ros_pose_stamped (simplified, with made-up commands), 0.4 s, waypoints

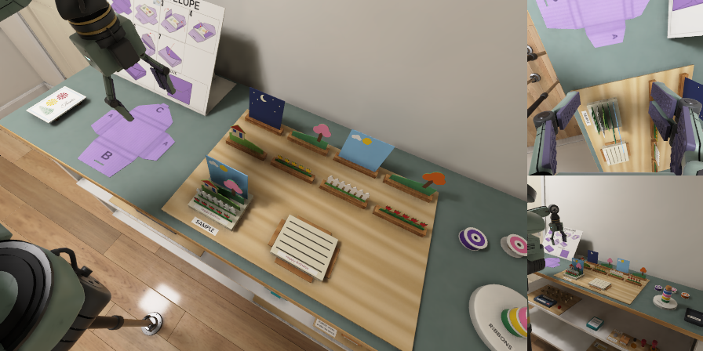R 550 207 224, 13 -7 -99, 99 2 13, 89. Base. Camera 382 -220 583, 44 31 -84, 64 -76 6
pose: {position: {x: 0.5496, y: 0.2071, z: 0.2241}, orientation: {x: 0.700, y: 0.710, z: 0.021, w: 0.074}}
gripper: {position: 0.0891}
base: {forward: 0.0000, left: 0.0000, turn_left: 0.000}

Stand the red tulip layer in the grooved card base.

pose: {position: {x: 0.5813, y: 0.1412, z: 0.2265}, orientation: {x: 0.556, y: 0.821, z: -0.018, w: 0.124}}
gripper: {position: 0.0770}
